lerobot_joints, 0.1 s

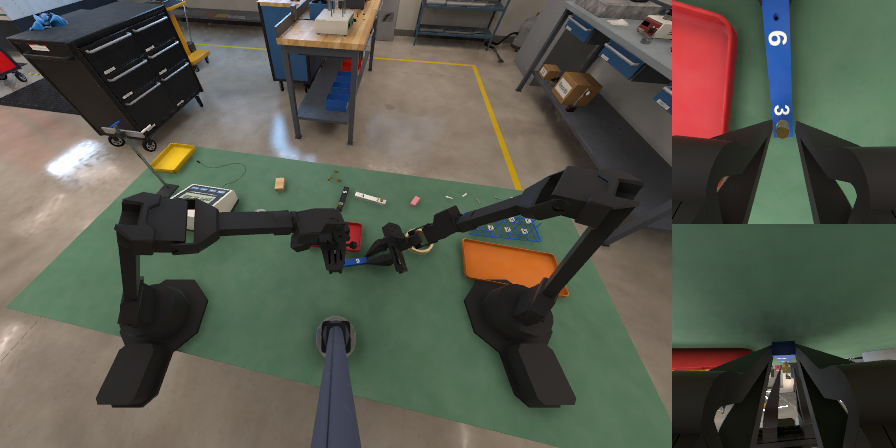R joints 46 17 136 107 44 -149, 227 -101 866, -13 82 -55, -99 -15 0, 19. L joints 72 33 79 1 69 164, 210 4 886, -1 1 -100, -100 -4 1, 21. Head 0 55. Camera -88 0 1508, 57 0 -82, 0 -100 0
{"right_j1.pos": 46.3, "right_j2.pos": 17.0, "right_j3.pos": 136.5, "right_j4.pos": 107.4, "right_j5.pos": 43.6, "right_j6.pos": -149.2, "right_grip.pos": 29, "left_j1.pos": 71.9, "left_j2.pos": 32.7, "left_j3.pos": 78.5, "left_j4.pos": 0.7, "left_j5.pos": 69.5, "left_j6.pos": 163.7, "left_grip.pos": 31, "pan.pos": 0.0, "tilt.pos": 55.0}

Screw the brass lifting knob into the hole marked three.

{"right_j1.pos": 46.3, "right_j2.pos": 17.0, "right_j3.pos": 136.5, "right_j4.pos": 107.4, "right_j5.pos": 43.6, "right_j6.pos": -149.2, "right_grip.pos": 22, "left_j1.pos": 71.9, "left_j2.pos": 32.7, "left_j3.pos": 78.7, "left_j4.pos": 0.6, "left_j5.pos": 69.5, "left_j6.pos": 164.4, "left_grip.pos": 31, "pan.pos": 0.0, "tilt.pos": 55.0}
